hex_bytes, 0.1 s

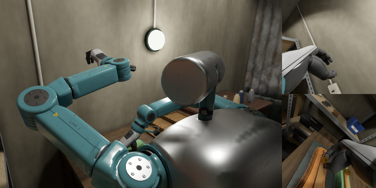R -58 541 738, 1 100 0, -89 1 -46, 11, tips 11 31 124, 25 61 125, 6 54 124. L -203 144 846, -48 55 69, 50 81 -30, 31, tips 15 -24 125, 24 -70 125, 6 -70 125. Base. Camera 614, 0 30 95, 100 0 0

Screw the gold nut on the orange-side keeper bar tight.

7FB7FA7F48008079E5FFF81F8087F6800800800808815807800800800800800800AB5800800800800800800800800800800800800
